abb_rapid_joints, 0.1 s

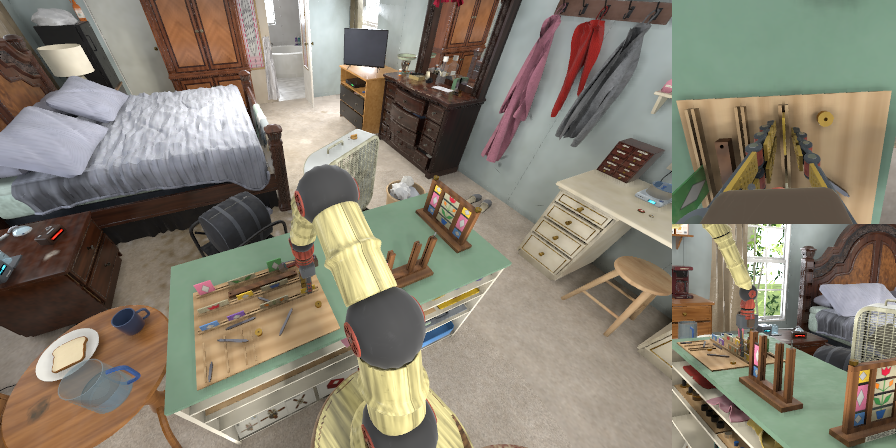R joints 14 26 31 95 0 29 91, 560 -132 53, 0 0 -100, -97 26 0, 24. Torso joints 293. Base. Camera 43 138 949, 56 -45 -69, -63 -78 0
MoveAbsJ [14.2,25.6,30.6,95.0,0.2,28.5,90.7], vmax, fine, tool0;
g_MoveTo 24.3;
Set_torso [293.0];
Set_base [0.0,0.0,0.0];

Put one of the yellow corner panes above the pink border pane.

MoveAbsJ [14.2,25.7,30.6,95.0,0.2,28.5,90.7], vmax, fine, tool0;
g_MoveTo 0.3;
Set_base [0.2,0.0,0.0];
